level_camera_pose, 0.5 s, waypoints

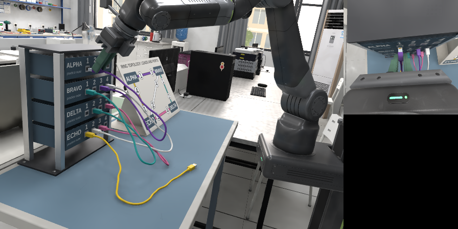R -189 125 781, -53 83 20, 35 -1 94, 13. Camera 414, 3 29 96, 99 -11 0
R453531445447583520535499594013

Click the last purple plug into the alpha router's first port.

R450531446448583520535499594000
